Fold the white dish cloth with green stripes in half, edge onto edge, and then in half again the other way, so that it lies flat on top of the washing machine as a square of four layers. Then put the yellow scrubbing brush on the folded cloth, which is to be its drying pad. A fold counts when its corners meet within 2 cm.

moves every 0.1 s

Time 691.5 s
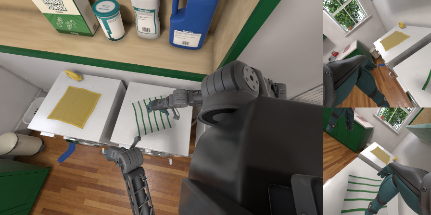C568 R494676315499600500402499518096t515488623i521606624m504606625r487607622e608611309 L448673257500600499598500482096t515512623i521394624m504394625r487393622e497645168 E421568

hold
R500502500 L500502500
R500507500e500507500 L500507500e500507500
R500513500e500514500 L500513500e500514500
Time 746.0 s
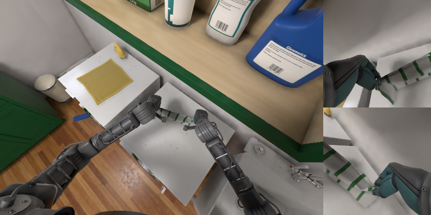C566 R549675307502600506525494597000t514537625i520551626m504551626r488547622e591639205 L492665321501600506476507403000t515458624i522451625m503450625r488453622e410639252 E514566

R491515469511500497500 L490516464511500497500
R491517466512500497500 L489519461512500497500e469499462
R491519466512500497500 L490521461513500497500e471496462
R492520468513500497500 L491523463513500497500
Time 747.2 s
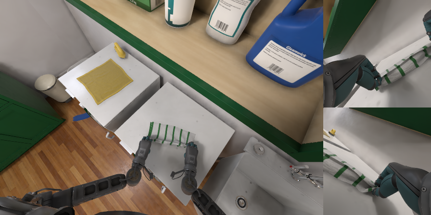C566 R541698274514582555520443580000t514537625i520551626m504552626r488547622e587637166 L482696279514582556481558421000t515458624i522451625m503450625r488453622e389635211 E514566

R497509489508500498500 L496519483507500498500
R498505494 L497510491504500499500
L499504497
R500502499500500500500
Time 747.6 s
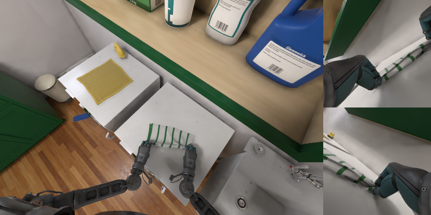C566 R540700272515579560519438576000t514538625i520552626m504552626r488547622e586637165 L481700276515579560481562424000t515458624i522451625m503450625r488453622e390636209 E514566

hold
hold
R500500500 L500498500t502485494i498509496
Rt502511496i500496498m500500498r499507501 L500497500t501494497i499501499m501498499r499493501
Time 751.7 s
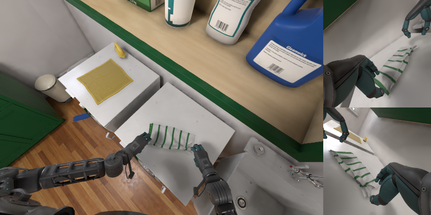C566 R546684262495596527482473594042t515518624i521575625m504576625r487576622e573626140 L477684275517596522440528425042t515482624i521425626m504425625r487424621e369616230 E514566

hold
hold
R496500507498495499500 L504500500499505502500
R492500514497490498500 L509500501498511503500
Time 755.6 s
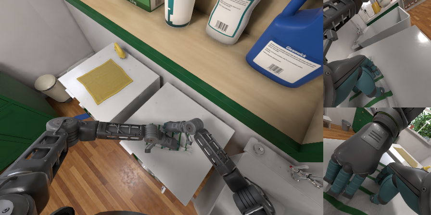C566 R515701297500600501403500526038t516520624i521573625m504573625r488575622e584639217 L511701273500600500403500524039t515480624i521427625m504426625r487425622e405620276 E514566

R501505498499500500500 Li500498500
R501504498
R501504498i500503500
hold
Li500498501
R501504498 Lt499500501
Rm500503502
Rt500504500i500496500m500497501r500495500 Lt499495500i500505500m500505500r500505500
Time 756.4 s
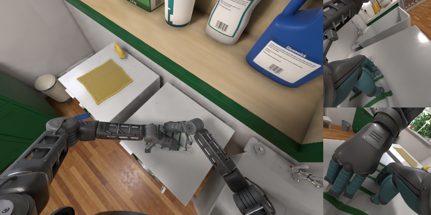C566 R515701297500600501403500526038t515520624i521574625m504573625r488575622e584639217 L511701273500600500403500524038t515480625i521427626m504426625r487425622e405620276 E514566

Rm500496500 Lt500494500i500506500
Rt500505500i500495500m500495500r500495500 Li500507499r500505500
Rt501505500i500495500m500495500r500494500 L498504499t500494499i500507499m500505500r500505500
Ri500495500m500496500 Lt500494500i500506500r500505500
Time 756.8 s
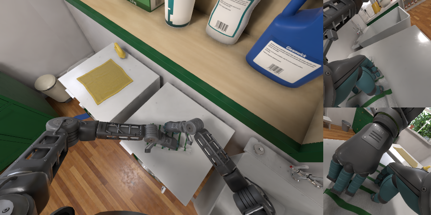C566 R515701297500600501403500526028t515524624i521568625m504568625r488568622e584639217 L511701273500600500403499524026t515475624i521434625m504433625r487432622e405620276 E514566

R501505498t500505500i500495500m500496500r500494500 Lm500505500r500505500
Rt500505500i500495500m500496500r500494500 Lt500496500i500504500m500505500r500505500
Rt500505500i500495500m500496501r500494500 Lt501495500i500506500m500505500r500505500
Rt500505500i500495500m500496501r500494500 L498505499t501494500m500505500r500505500
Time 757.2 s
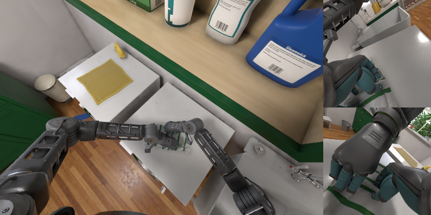C566 R515701297500600500403500526019t515528625i521562625m504563625r488560622e584639217 L511701273500600500403500524016t515470625i521440626m504438625r487439622e405620276 E514566

R501504497t500505500i500495500m500496500r500494500 Li500505500m500505500r500505500
Rt500505500i500495500m500495500r500494500 Lt500494500i500506500m500505500r500505500
R501505497500500499500t500506500i500495500m500495500r500494500 Lt500493499i500506499m500505500r500505500
Rt501506500i500494500m500495500r500494500 L498504498t500493499i500507499m500505500r500505500
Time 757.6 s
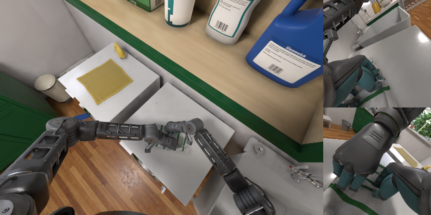C566 R515701297501600501403501526008t515533625i521556626m504556625r487553622e584639217 L511701273500600500403500524005t514465625i521446626m504444625r487445622e405620276 E514566

Rt500506500i500494500m500495500r500494500 Lt501493499i500506499m500505500r500505500
Rt500506499i500494499m500495500r500495499 Lm500505500r500505500
Rt500507499i500494499m500495500 Lt501494500i500505499m500505500r500505500
R500504498t500502499i500494498m500495500 L498505499t501499500i499505499m500506500r500505500
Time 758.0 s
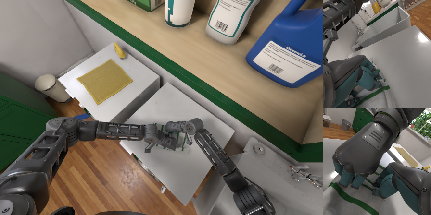C566 R515700297501600501403501526001t515536625i521552626m504551625r487548621e584639217 L511701273500600500403500524000t514463625i522448626m504449626r487451622e405620276 E514566

Rm500495500r500499500 Lt501494498i499503499m500502499
R501505498t501510497m501498499 L498505499t502486495i499508497m500504497
Rt502517495i499493497m501498498 Lt503478493i499511496m501505497
Rt502523492i499490496m501497497 L498504499500500501500t503477492i499511495m501506497
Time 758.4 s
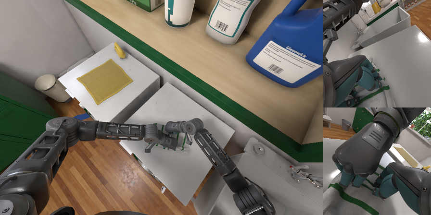C566 R515701297501600501403501526000t515536625i521551625m504550625r487547621e584639217 L511701273500600500403500524000t514464625i522450625m504450625r487453622e405620276 E514566

hold
R500504497 Li498512495
Rt502520493
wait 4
R497497498499500500500 L496497499
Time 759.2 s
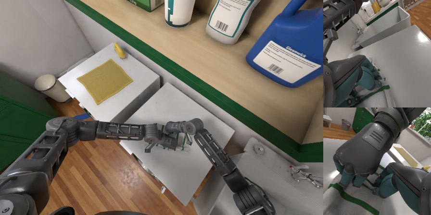C566 R515701296501600501403501526000t515537625i522551626m504551625r487547621e584639217 L511701273499600501403499524000t515462625i522449626m505450626r487453622e405620276 E514566

R494490499 L493489500499501500500
R491483501499499501500 L491481503
R492481502 L492479505
R496487501 L495486502
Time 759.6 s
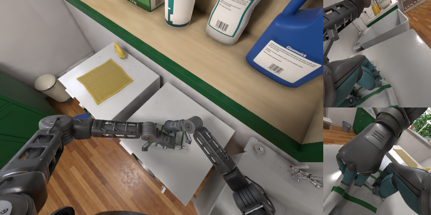C566 R513696296501600500403501525000t515538625i522551626m504551625r487547621e584639218 L508696274499600500403499525000t514462625i522448626m505450625r487453622e401616277 E514566

hold
hold
hold
L500500501
hold
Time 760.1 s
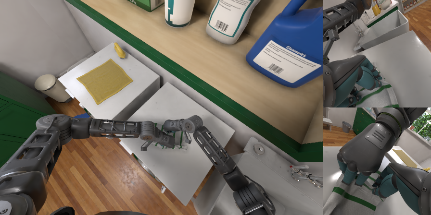C566 R512693296501600499403501525000t515538625i522551626m504551625r487547621e584639219 L507693274499600500403499525000t514462625i522448626m505450625r487453622e400616277 E514566

R496494501 L497494502
R491483503 L492483503500501499500
R484472506500500501500 L486472506
R480465507 L481465507
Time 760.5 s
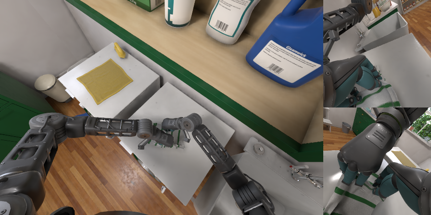C566 R509687298500600500403500525000t515538625i522551626m504551625r487547621e583638221 L504687275500600500403500525000t514462625i522448626m505450625r487453622e396612278 E514566

R477463507 L478463507
R475463507 L476464507
R474465507 L475465508
R475467508 L475467507
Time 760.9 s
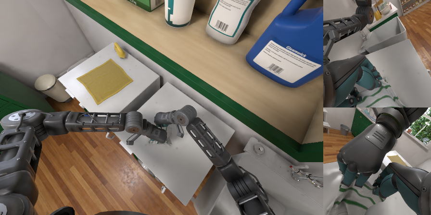C566 R498672300500600499403500525000t515538625i522551626m504551625r487547621e578636228 L494671278500600500403500525000t514462625i522448626m505450625r487453622e385602277 E514566

R478472507 L478473506
R483479505 L483480504
R490488502 L490487503
R496495501
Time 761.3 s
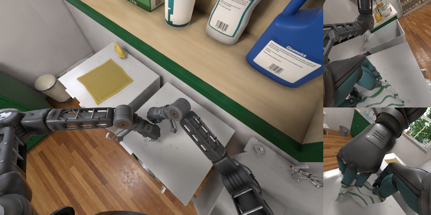C566 R491662302500600499403500525000t515538625i522551626m504551625r487547621e573635234 L487662280500600500403500525000t514462625i522448626m505450625r487453622e378596274 E514566

R504501499501500502500 L504502499500500501500
R513506496502500504500 L514506496501500504500
R524511493502500507500 L524510493502500507500e528512519
R533515491502500509500 L533514491503500509500
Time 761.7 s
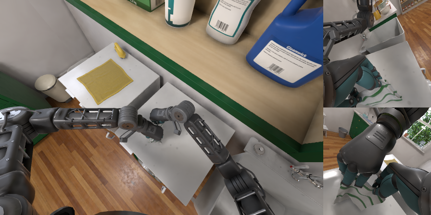C566 R495664301494600501403494525000t515538625i522551626m504551625r487547621e578636229 L492664279495600501403495525000t514462625i522448626m505450625r487453622e384598278 E514566

R538518490503500510500 L538517490503500511500
R539520489503500511500 L539520488503500512500
R539523489503500512500 L539522489503500511500
R538524490503500512500 L538523489503500511500
